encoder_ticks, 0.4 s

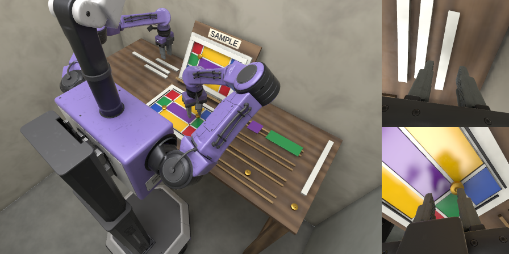R joints 129 14 53 113 -42 -66 35, 395 -17 54, 0 0 -100, 87 -49 0, 38. L joints 108 46 62 66 -43 -97 -43, 613 373 75, 0 0 -100, 100 3 0, 38. Torso joints 696. Base. Camera -132 -449 819, 47 40 -79, 65 -76 0
3511,2202,2656,3333,1573,1298,2445,38,3276,2570,2748,2802,1562,940,1562,38,696,0,0,2048

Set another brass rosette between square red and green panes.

3642,2378,2543,3494,1560,1315,2546,38,3277,2571,2748,2804,1561,940,1563,38,696,0,0,2048
